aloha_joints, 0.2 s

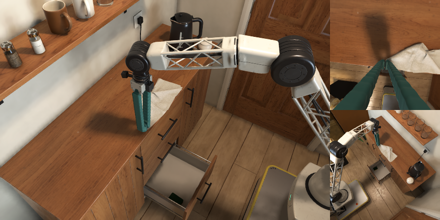R joints -18 37 68 0 75 18, 978 307 785, 0 0 -100, 0 -100 0, 1. Torso joints 225. Camera 513 942 1822, 31 -57 -76, -86 -51 3
[-0.322, 0.641, 1.185, 0.002, 1.317, 0.320, 0.01, 0.225]

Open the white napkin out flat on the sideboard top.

[-0.322, 0.641, 1.178, 0.001, 1.326, 0.320, 0.09, 0.225]
